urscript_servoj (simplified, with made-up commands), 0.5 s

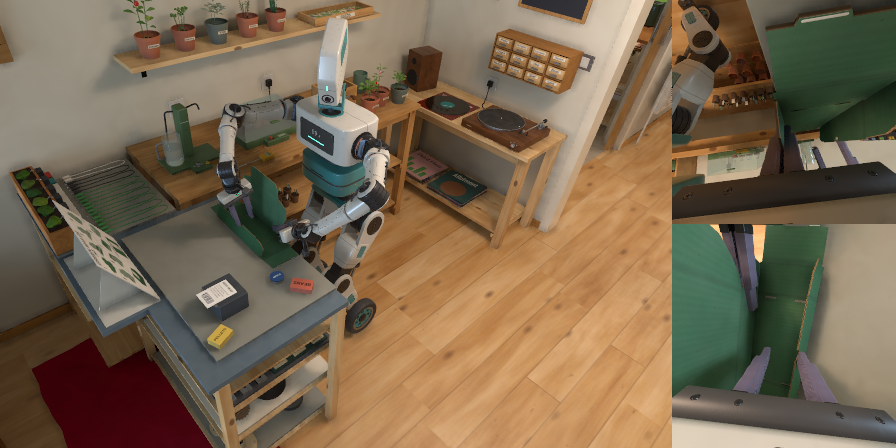R joints 100 9 -111 68 -63 83 -35, 486 -39 88, -20 1 -98, 98 -2 -20, 51. L joints 100 44 -142 106 20 29 45, 393 48 48, -2 -88 -47, 100 -3 1, 3. Torso joints 337. Base. Camera 1265 1284 1307, -54 -55 -63, -74 67 5
right: servoj([1.7399, 0.1559, -1.9341, 1.1847, -1.1068, 1.4433, -0.6147])
right: rq_move(154)
left: servoj([1.7424, 0.7687, -2.4868, 1.8498, 0.3480, 0.5149, 0.7791])
left: rq_move(250)
set_torso([0.337])
set_base([0.000, 0.000, 0.0000])

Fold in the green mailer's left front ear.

right: servoj([1.8030, 0.2986, -1.9339, 1.1851, -1.0440, 1.3865, -0.4585])
right: rq_move(234)
left: servoj([1.7300, 0.7664, -2.4541, 1.8122, 0.3087, 0.5299, 0.8388])
left: rq_move(255)
set_torso([0.333])
set_base([0.000, 0.000, -0.0001])
